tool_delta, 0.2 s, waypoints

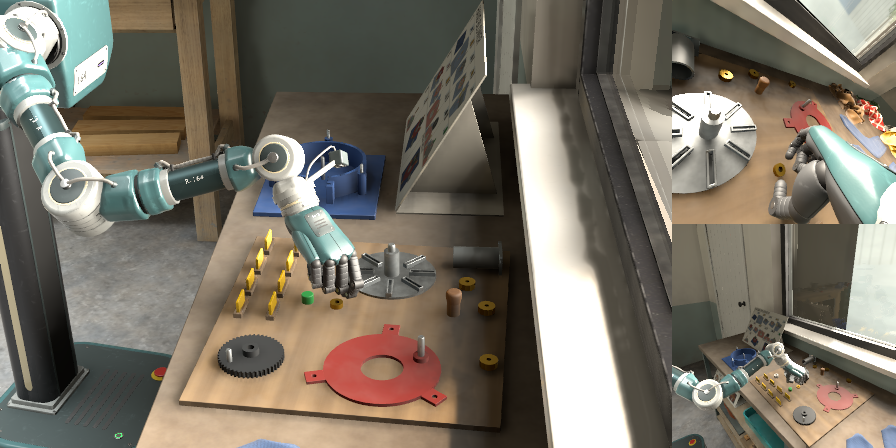R -26 877 1405, 0 100 0, 63 0 -77, 18, tips 16 23 107, 17 70 108, 6 44 74, -10 40 66, -21 39 60. Base. Camera 906, -1 47 88, 100 3 0

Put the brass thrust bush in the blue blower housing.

R494511504500500500499t500500500i500500500m501500500r500500500l500500500 B500499500
